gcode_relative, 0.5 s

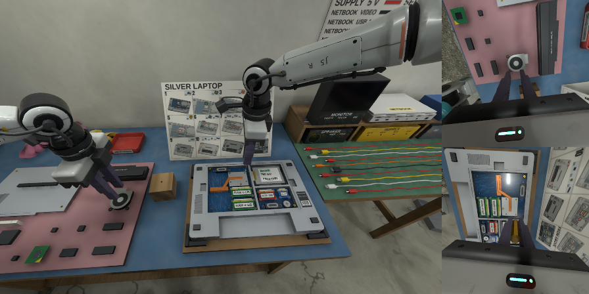R 494 -85 939, 0 0 -100, 100 -5 0, 17. L 395 306 913, 0 0 -100, 100 5 0, 26. Base. Head 0 45. Camera 151 0 1332, 71 0 -71, 0 -100 0

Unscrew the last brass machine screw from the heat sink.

T1 G91 G1 X1.4 Y0.0 Z-2.1 A0.0 B0.0 C-7.6 S0.0
T2 G91 G1 X0.0 Y0.0 Z0.0 A0.0 B0.0 C0.0 S25.6
